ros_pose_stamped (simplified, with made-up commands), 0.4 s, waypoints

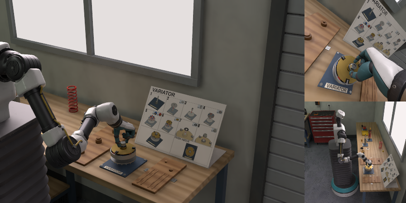R 373 -372 117, 1 3 -100, 97 -25 0, 18, tips 15 24 124, 16 70 126, 6 44 72, -10 40 65, -22 40 57. Base. Camera -1043 -1230 1028, 82 41 -40, 45 -89 0
pose: {position: {x: 0.3725, y: -0.3716, z: 0.1168}, orientation: {x: -0.790, y: -0.613, z: -0.011, w: 0.007}}
gripper: {position: 0.0181}
thumb: {thumb_x: 0.0152, thumb_y: 0.0238, thumb_z: 0.1243}
index: {index_x: 0.0158, index_y: 0.0700, index_z: 0.1258}
middle: {middle_x: 0.0064, middle_y: 0.0438, middle_z: 0.0717}
ring: {ring_x: -0.0103, ring_y: 0.0399, ring_z: 0.0655}
little: {little_x: -0.0221, little_y: 0.0398, little_z: 0.0572}
base: {forward: 0.0000, left: 0.0000, turn_left: 0.000}

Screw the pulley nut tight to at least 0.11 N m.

pose: {position: {x: 0.3731, y: -0.3712, z: 0.1174}, orientation: {x: -0.461, y: -0.881, z: 0.049, w: -0.094}}
gripper: {position: 0.0183}
thumb: {thumb_x: 0.0146, thumb_y: 0.0236, thumb_z: 0.1244}
index: {index_x: 0.0164, index_y: 0.0700, index_z: 0.1259}
middle: {middle_x: 0.0063, middle_y: 0.0437, middle_z: 0.0741}
ring: {ring_x: -0.0104, ring_y: 0.0399, ring_z: 0.0659}
little: {little_x: -0.0211, little_y: 0.0398, little_z: 0.0593}
base: {forward: 0.0000, left: 0.0003, turn_left: 0.000}
